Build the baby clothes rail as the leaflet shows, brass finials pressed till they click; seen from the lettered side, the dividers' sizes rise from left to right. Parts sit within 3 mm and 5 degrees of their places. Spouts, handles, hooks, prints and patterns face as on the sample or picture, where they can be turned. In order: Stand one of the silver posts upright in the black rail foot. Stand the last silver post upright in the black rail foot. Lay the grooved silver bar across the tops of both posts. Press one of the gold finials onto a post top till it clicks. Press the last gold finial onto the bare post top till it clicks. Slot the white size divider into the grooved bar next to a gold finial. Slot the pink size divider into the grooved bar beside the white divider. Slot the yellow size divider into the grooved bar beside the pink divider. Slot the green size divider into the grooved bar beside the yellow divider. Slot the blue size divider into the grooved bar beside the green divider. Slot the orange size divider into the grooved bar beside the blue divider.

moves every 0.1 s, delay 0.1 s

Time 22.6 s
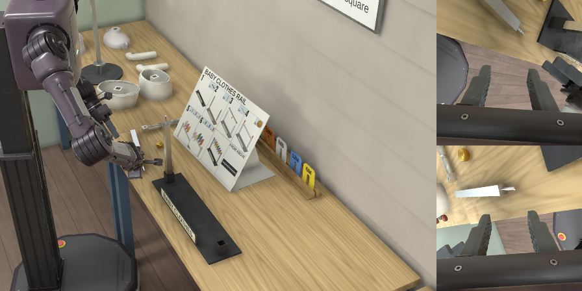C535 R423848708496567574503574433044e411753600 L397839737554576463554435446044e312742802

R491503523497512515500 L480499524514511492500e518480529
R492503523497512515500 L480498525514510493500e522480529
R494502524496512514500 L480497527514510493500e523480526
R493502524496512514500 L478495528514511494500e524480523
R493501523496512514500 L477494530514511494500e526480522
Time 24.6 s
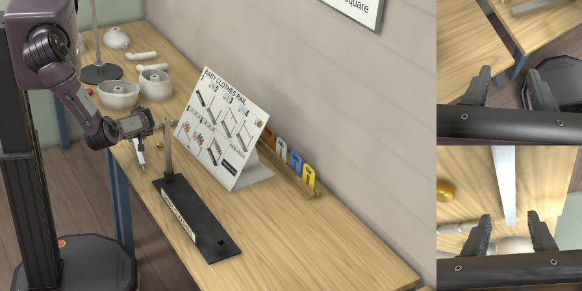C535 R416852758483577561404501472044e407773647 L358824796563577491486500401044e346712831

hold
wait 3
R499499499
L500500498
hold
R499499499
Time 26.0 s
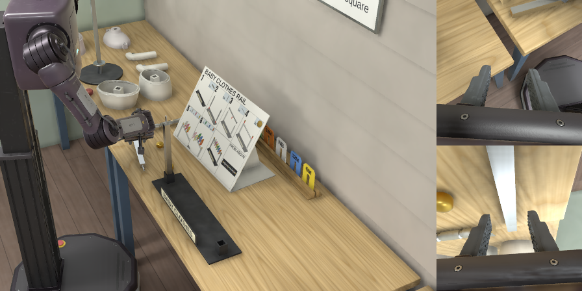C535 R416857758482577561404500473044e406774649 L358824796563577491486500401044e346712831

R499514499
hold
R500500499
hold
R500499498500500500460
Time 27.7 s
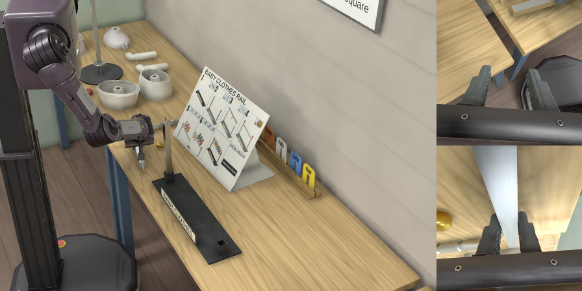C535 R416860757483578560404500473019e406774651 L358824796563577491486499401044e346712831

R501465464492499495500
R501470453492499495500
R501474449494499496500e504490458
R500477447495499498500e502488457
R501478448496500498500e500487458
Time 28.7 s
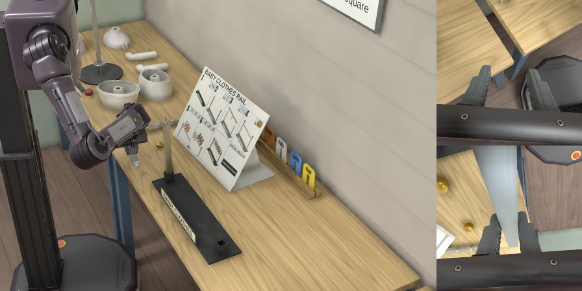C535 R419833706493591541405506471019e406762607 L358824796563577491486500401044e346712831

R516485448494499497500
R523487449493499497500
R529490452492499497500
R534493455492499496500
R540495459492500496500
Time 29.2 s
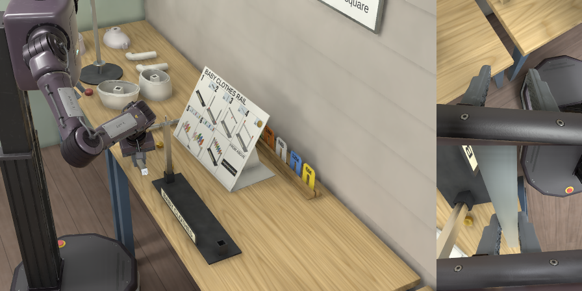C535 R431827679498596528406508468019e405748592 L358824796563577491486500401044e346712831

R544498464491500496500
R547500469490499495500
R550503474490499495500
R552505477491499496500
R552506480491499496500
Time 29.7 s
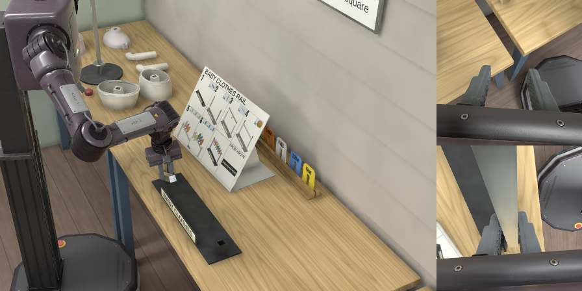C535 R457828662506599511407509465019e412744593 L358824796563577491486500401044e346712831

R552506482490499495500
R552505482489499495500
R552504480489499495500
R552502476487499494500
R550499473486499493500
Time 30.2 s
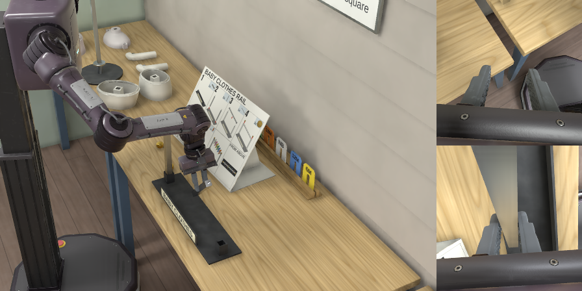C535 R487832652514599491408509461019e424745606 L358824796563577491486500401044e346712831

R543496470484499493500
R535492467482499493500
R523487465482499493500
R510483464482499493500e505490499
R498479462481499494500
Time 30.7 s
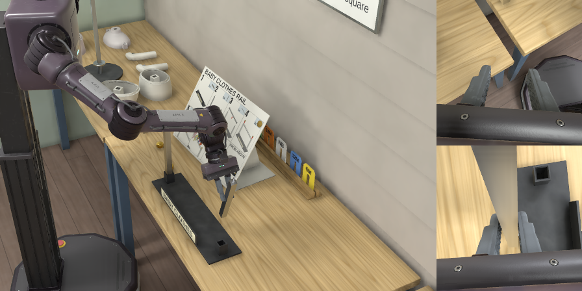C535 R506828635526589462410507457019e433741615 L358824796563577491486500401044e346712831

R490477463481499494500
R487480464482499495500
R487484466483499495500
R490493474486499496500
R493501483490500498500
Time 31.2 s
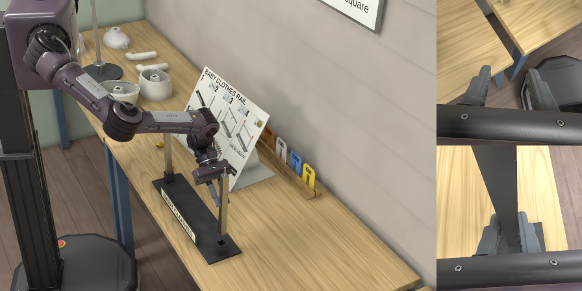C535 R501819615535568436412502453019e431738609 L358824795563577491486500401044e346712831

R497502492495500499500
R499500498498500499500
hold
hold
R498502500
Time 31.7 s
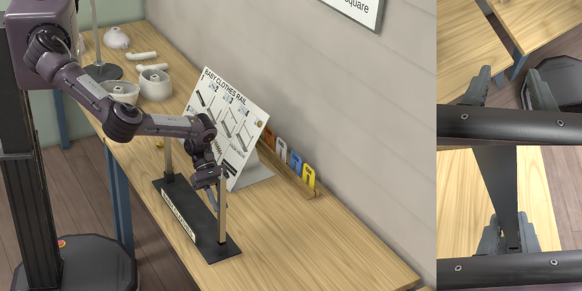C535 R501820612536563431412500453019e431739609 L358824796563577491486500401044e346712831

R498506500
R499506500
R499504500
R499504500
R499504500
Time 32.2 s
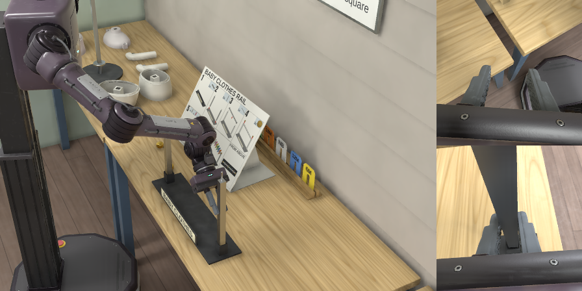C535 R501823612536563431412500453019e431740610 L358824795563577491486500401044e346712831

R498502500
hold
hold
hold
R499506500
R499513500
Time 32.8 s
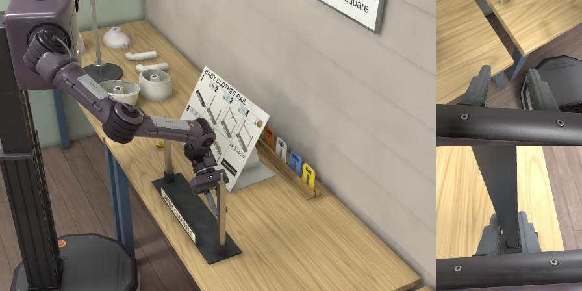C535 R501824613536563431412500453019e431740610 L358824795563577491486500401044e346712831

R499515500
R499513499
R499510500
R499507500500500500525
hold
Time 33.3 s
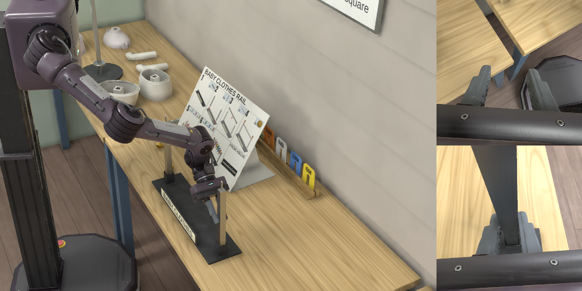C535 R501832612536563431412500453019e431742613 L358824795563577491486500401044e346712831

hold
hold
hold
hold
hold
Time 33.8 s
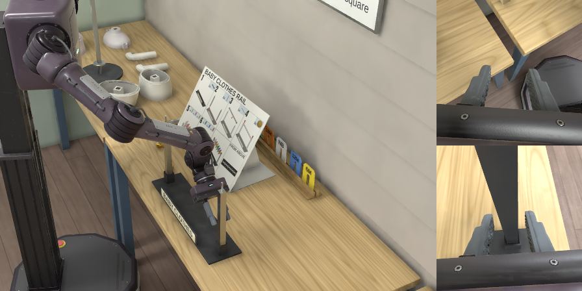C535 R501833613536563431412500453044e431743614 L358824796563577491486500401044e346712831

R498499499
hold
hold
hold
hold
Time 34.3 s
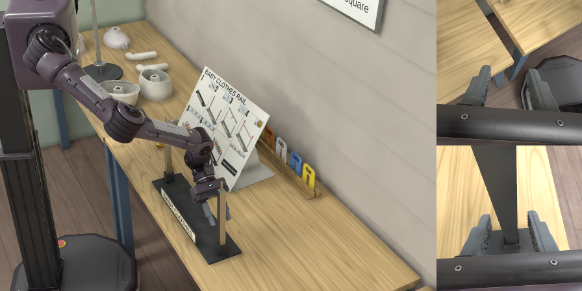C535 R500833613536563431412500453044e431743613 L358824796563577491486500401044e346712831

hold
hold
R492496513 L515502497500497500500
R486493524501499500500 L532506496501495500500
R484496520502493503500 L543508495501493500500
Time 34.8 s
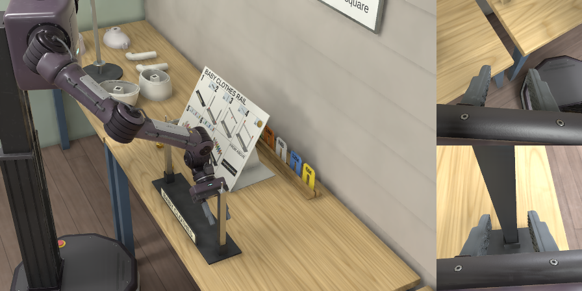C535 R499832615536563431411500453044e431743614 L360825795563577492488500401044e346712831

R485502508503488506500 L548508494500492500500
R483507496504484507500 L551508494500492500500
R481512487504483507500 L551508496500492500500
R480515481504483506500 L551507500500491500500
R479517479504483506500 L552507503500491500500
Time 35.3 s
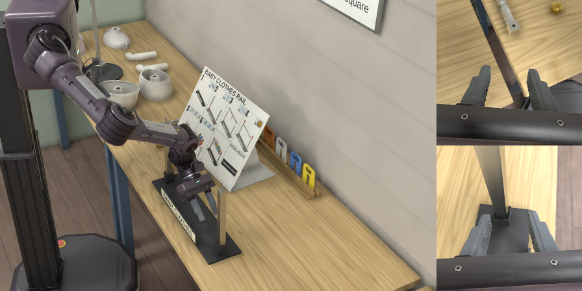C535 R491834618544570444425495435044e427738602 L387830793564577502502500400044e348713831

R478518476504482505500 L551507506500492500500
R477518474504482505500 L551507509501493500500
R474517473504482504500 L551506511501493499500
R470516473503481503500e471491476 L550506513500492499500
R464514472503482502500e462497475 L549506514500493499500
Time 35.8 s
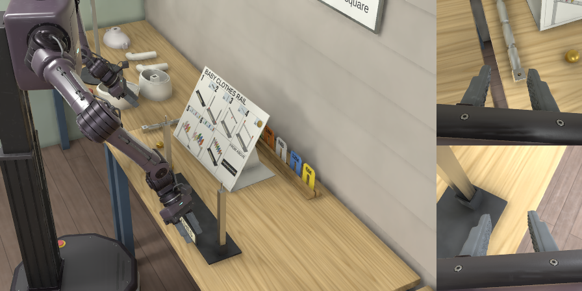C535 R479844605552578465451494413044e418725588 L416834798563576512517501402044e348721830

R458512471503484501500e460498478 L549507514500493499500
R455508474502486500500e463497482 L548509515500493499500e508531491
R454504476501488500500e468494486 L548511516500493499500
R452501479501491500500 L548513517500494499500
R450499481501493500500 L547515518500494499500
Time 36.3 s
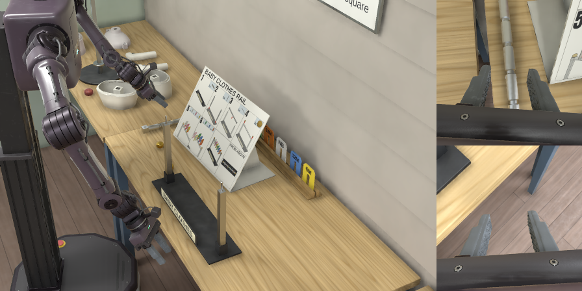C535 R456850590557581484478496403044e398723576 L444839806563575521531501405044e350736825

R449497486501493500500 L544518518500493499500
R447494489501493500500 L540521516500493499500
R447491495500493499500 L528521511501494499500
R447488501501492499500e483491496 L515518506501495498500
R448485508501490499500 L505511503
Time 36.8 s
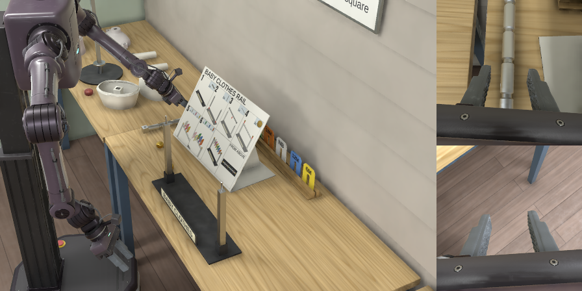C535 R428848583558581493491497400044e388717572 L466850815561574529542500409044e362755814

R450482514501489499500 L500503502500499500500
R455480522501489499500
R457478527501489499500
R459477530501489498500 L499500500
R461476532501488498500
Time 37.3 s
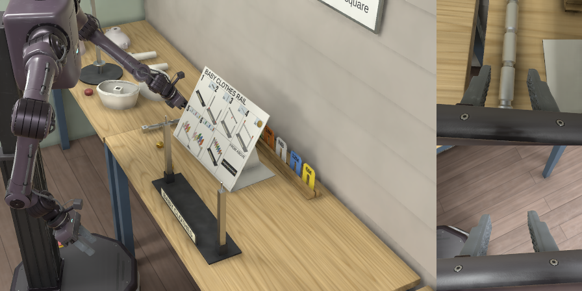C535 R404839590559580504509499400044e382713571 L468852816561573531545500411044e364758812

R461476534502487498500
R463477532502487497500e496504500
R472483525502489497500e495505500
R481489517501491498500
R491495509
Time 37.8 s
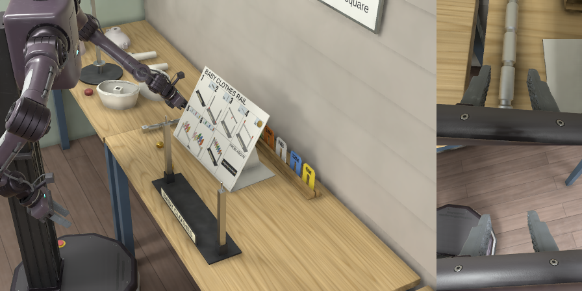C535 R382825607560577521533500406044e380714571 L468853816561573531545500411044e364758812

hold
hold
hold
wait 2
R499500501 L499499501
L499499502
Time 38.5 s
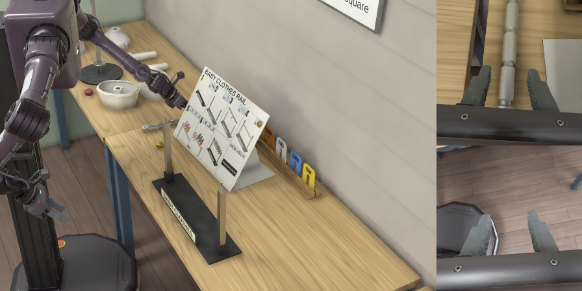C535 R380824609559577524537500407044e380715571 L468853816561573531545500411044e364758812

hold
R499500500 L499500501
R499500500500499499500
hold
R499500500500500500500 L499507500
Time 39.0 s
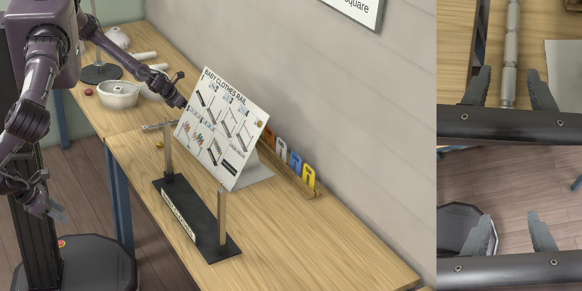C535 R380824609560576524538500407044e380715571 L468853816561573531545500411044e364757812

L499520499500500499500
L500526499
L499523500
L499514500
hold
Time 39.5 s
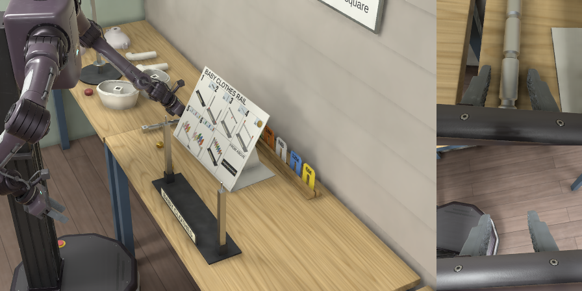C535 R381824609560577524538500407044e380715571 L468863816561573531545500411044e367762807

L499500500
L499499501500500500460
L499499501500500500460
L499499500500500500460
L499500500500500500461
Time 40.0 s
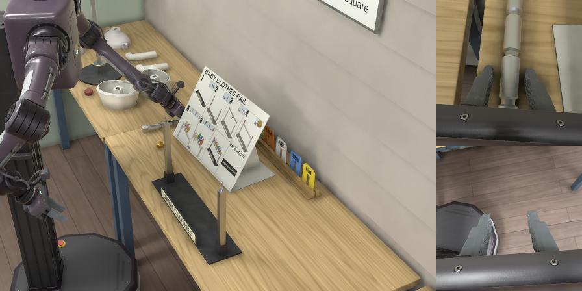C535 R380824609560577524538500407044e380715571 L468864816561573531545500411039e368763806

hold
hold
R499499501
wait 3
L499484500
L499467501500501500500
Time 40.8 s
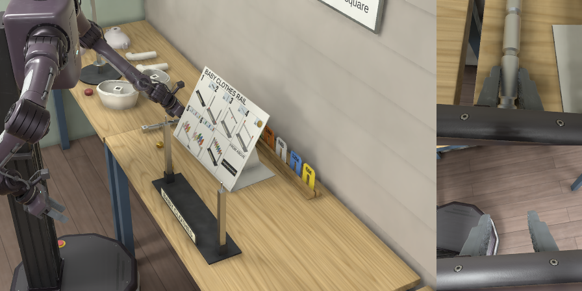C535 R380824609560577524537500407044e380715571 L468864816561573531545500411021e368763806

L501452503500504501500
R498500500 L500445503500507502500
L500442503500509503500
L501442503499510503500
L501442503499511503500
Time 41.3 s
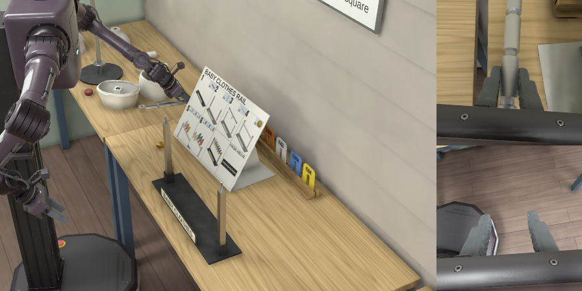C535 R380824609560577524538500407044e380715571 L467840817561576525536502407021e361748820

L500442503500512503500
L500442504500512503500
L500442503500512503500
L500442499500512503500
L500441494499513502500
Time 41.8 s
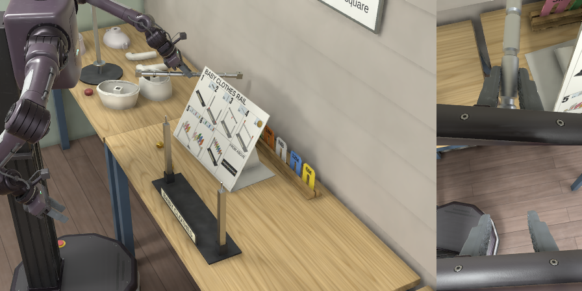C535 R380824609560577524538500407044e380715571 L467810819559580511515503401021e358724830

L499443486499514502500
L498446478499515502500
L497452467499515502500
L497458459499514501500
L497465453499514500500
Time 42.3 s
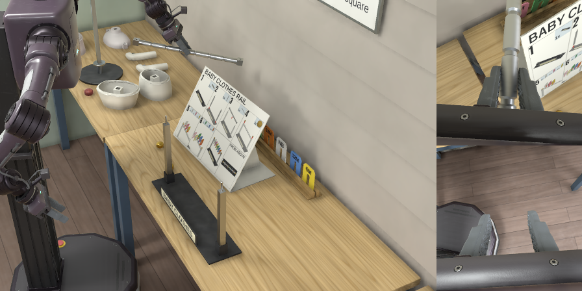C535 R380824609560577524538500407044e380715571 L467782809556583495488502401021e357710832

L497471449499513500500
L497477445498512500500
L497482444498511500500
L496487443499510500500e531528491
L496490443499510499500e532515491
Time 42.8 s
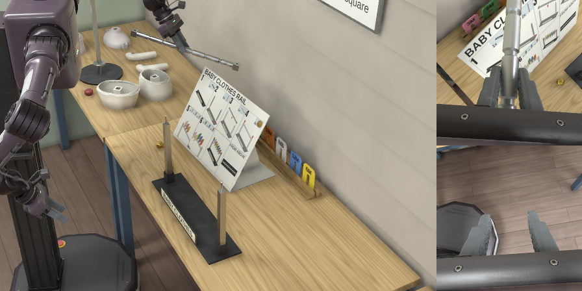C535 R380824609560577524538500407044e380715571 L465768781552583480465499406021e366723830

L496493442499509499500e533506492
L495495443499508499500e536501490
L495496443498508499500e537498488
L495497444498508499500e538497485
L496498444499508499500e540493484
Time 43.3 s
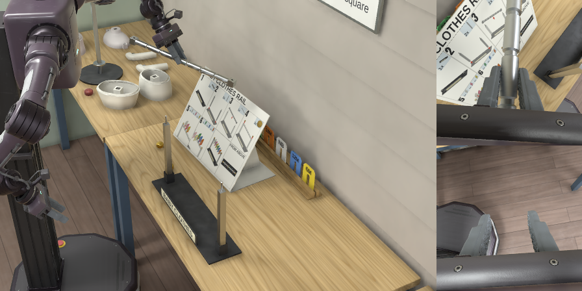C535 R380824609560577524537500407044e380715571 L464765750549582471450498413021e386727825

L496499444499508499500e541487481
L497499444498509499500e539492476
L498500445498509499500e537501471
L498501444498508499500e536506466
L499502445498508498500
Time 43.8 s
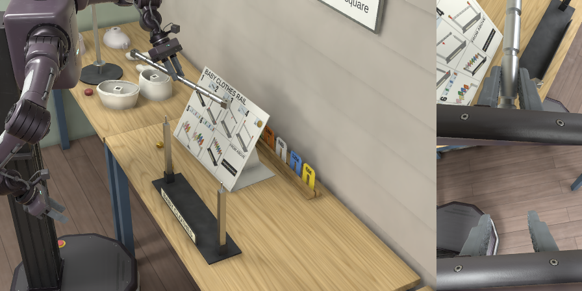C535 R380824609560577524537500407044e380715571 L463765718544581462437498422021e408724813

L500503445498509498500
L502505445498509498500
L505508446498509498500
L507511448498509498500
L512516451497509497500
